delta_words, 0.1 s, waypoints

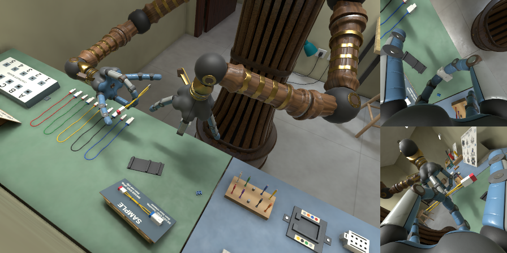R -148 556 573, 86 0 -51, 0 100 0, 0, tips 0 -8 163, 131 0 169, 0 9 163, -131 0 169. L 14 628 534, -20 96 18, 31 -11 94, 13, tips 0 16 161, 120 0 176, 0 -17 161, -128 0 172. Base. Camera 1577, 4 77 63, 100 -6 0

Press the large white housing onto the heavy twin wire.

R right 24 near 35 tipaway 0t500506496i503500499m500492494r498500498 L right 13 up 16 near 10 tipaway 15 ccw 19 tipleft 12 close 13t500488490i500500500m500520485r498500499 B500500500
